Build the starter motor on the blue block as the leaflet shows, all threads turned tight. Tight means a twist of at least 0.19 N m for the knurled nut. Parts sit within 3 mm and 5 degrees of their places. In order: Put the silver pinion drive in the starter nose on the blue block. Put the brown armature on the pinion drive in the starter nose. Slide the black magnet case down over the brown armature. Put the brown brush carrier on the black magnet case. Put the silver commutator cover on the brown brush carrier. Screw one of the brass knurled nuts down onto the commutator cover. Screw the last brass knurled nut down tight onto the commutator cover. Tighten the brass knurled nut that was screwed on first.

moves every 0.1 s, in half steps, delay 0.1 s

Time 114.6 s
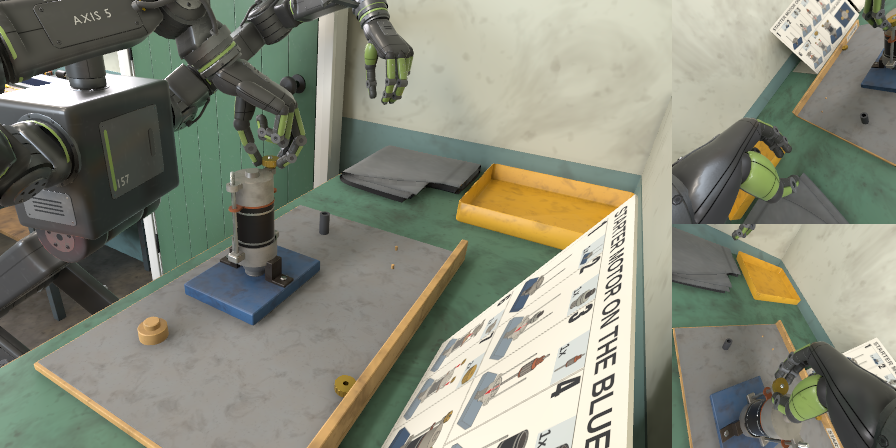C529 R477559406500600499600500506017t515532624i524565626m506565625r490541560l479540554e401525349 L524548484501600500444500583032t515477625i524430625m506429625r490460566l478461559e460523554

R500498500500600500500r500501497l500501498
R500496500500600500500
R500498500500600498500e537450587
R500498498500598498500r499501499l500501499
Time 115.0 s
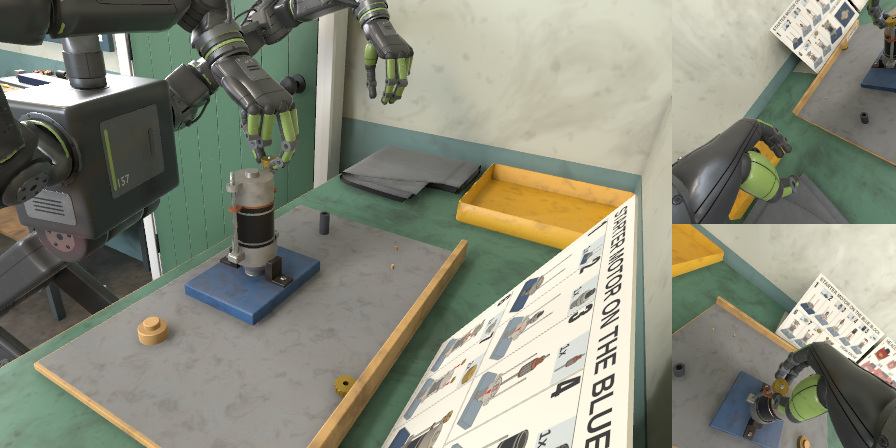C529 R478559406500600500577500436017t515532624i524564625m506565625r490541557l479541552e407512365 L524548484501600500444500583032t515477625i524430625m506429625r490460566l478461559e460523554

R500496498500592500500t501512496i499495498
R500498498500558500500t502514496i499494498m500496498r499501499
R499498498t502515495m500495498r500501499
hold
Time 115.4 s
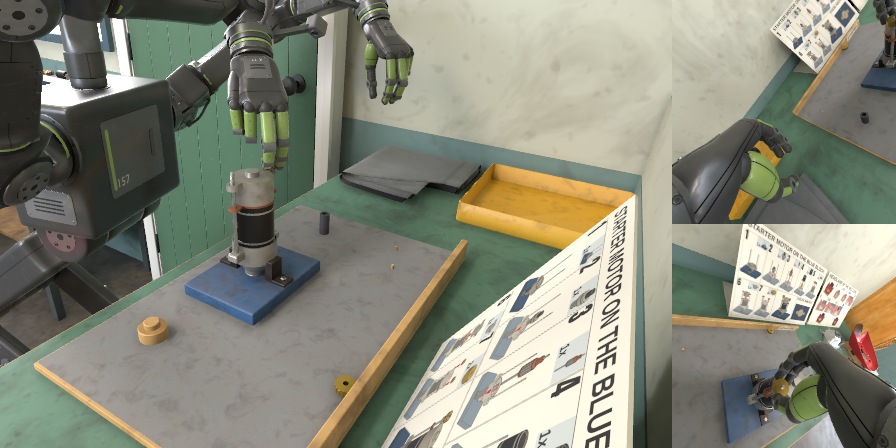C529 R478559407500600499526499403017t514532624i524563625m506565625r490542556l478542551e415506380 L524548484500600500444500583032t515477625i524430625m506429625r490460566l478461559e460523554

Rt503515495
R499498498502498500500t502511497i499495499m500496499
R499498498504492501500t500504499i500498499m500499499
R499498498504478501500t500499500i500501500m500501500e488500483
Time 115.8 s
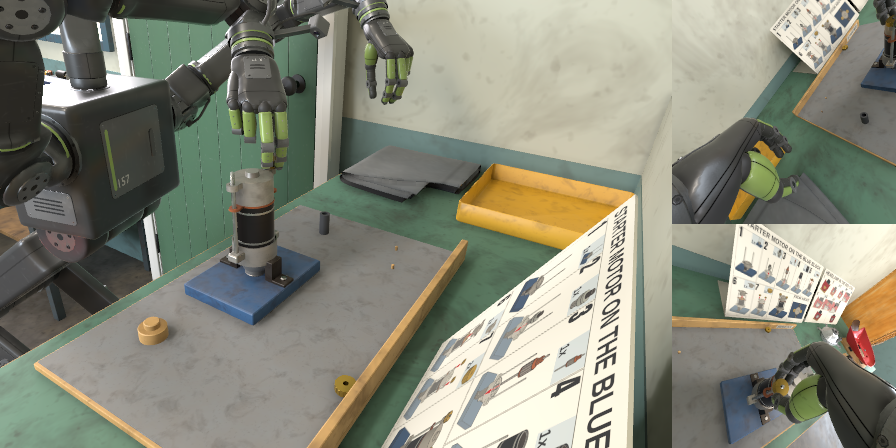C529 R478559407500600499525499403017t515532624i524564625m506564625r490543556l478542551e415506380 L524548484501600500444500583032t515477625i524430625m506429625r490460566l478461559e460523554

R497498497504446501500t500497500i500503500m500503500
R497498497502416500500m500503500
R495498497500404500500e460538416
R494498499500402498500i500501500m500499500
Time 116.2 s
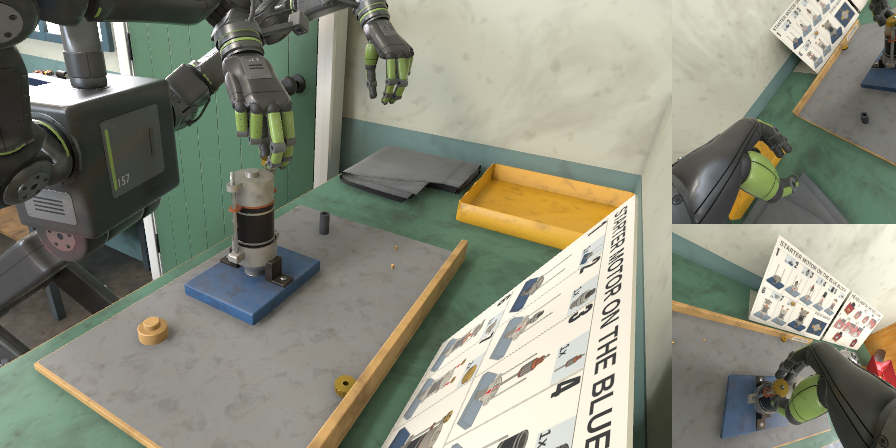C529 R478558406499600501558501419023t515529624i524566625m506567625r490543556l478542551e410509370 L524548484501600500444500583032t515477625i524430625m506429625r490460566l478461559e460523554

R496498499500402498500m500499500e466556420
R497498497500402498500t500498500i500501500m500500501r500499502l500499501
R497498497500400500500r500498506l500498505
R497500497500400500500t500497500m500501500r500499504e491566451
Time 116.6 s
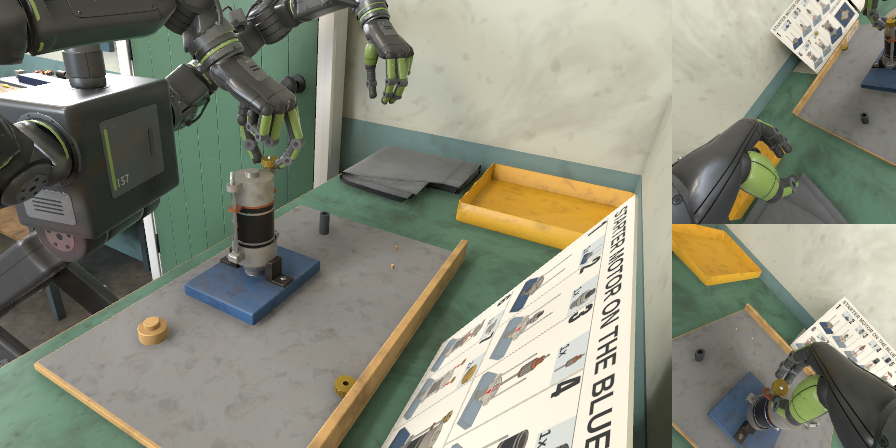C529 R478558406499600501598501480024t515528624i524567625m506567625r490542556l478541551e403520353 L524548484501600500444500583032t515477625i524430625m506429625r490460566l478461559e460523554

R499500498500402498500r500499503
R498498500500402498500r500498503l501500502
R499498498500400500500i499501500r500498503
R499498498500402500500r500499503l501500502e543532502
